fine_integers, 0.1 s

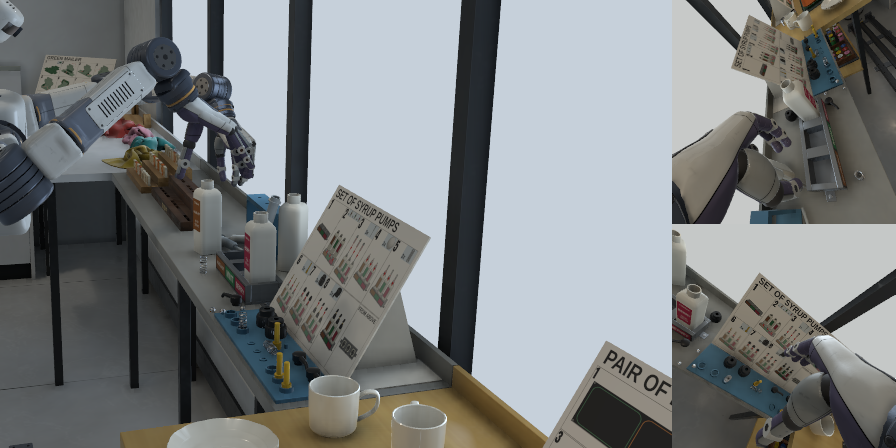R 428 -427 336, 0 0 -100, 100 0 0, 96, tips 15 -12 123, 21 106 124, 4 106 125, -13 107 122, -28 104 102. L 580 24 226, 0 -1 -100, -31 95 -1, 43, tips 15 -17 124, 24 -76 125, 7 -76 125, -10 -40 66, -21 -39 59. Base. Camera 44 -1988 659, 36 90 -25, 93 -36 4
42814,-42703,33617,-22202,-22216,-24,9600,1493,-1201,12307,2112,10563,12425,394,10631,12533,-1255,10666,12163,-2815,10435,10224,58019,2394,22596,4938,-30963,131,4347,1529,-1735,12433,2368,-7574,12537,659,-7590,12490,-1004,-4046,6572,-2090,-3937,5942,0,0,0

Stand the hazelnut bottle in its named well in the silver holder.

42764,-42748,33627,-22213,-22216,6,9600,1492,-1200,12307,2112,10562,12425,393,10631,12533,-1256,10666,12164,-2815,10434,10224,57517,8173,23133,6934,-30521,34,4355,1533,-1672,12433,2371,-7561,12537,663,-7582,12493,-1011,-4042,6572,-2132,-3936,5882,0,1,0
